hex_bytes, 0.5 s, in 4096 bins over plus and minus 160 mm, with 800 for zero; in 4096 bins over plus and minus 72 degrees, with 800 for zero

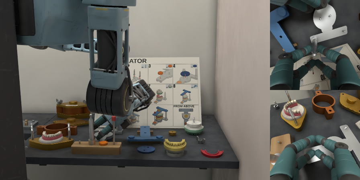R -135 358 1111, -69 66 28, 38 0 93, 0, tips 19 -5 131, 19 8 130, -19 7 129, -19 -7 129. L -58 306 1229, 0 100 0, -91 0 42, 8, tips 19 11 130, 19 -13 131, -19 -5 130, -19 6 130. Base. Camera 398, 0 19 98, 100 1 0

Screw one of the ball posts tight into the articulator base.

800800800800800800FFF8008008008008008008008008008008008008417637FD7FE7FDC9CFFF800800800800800800800800800800800800800800800
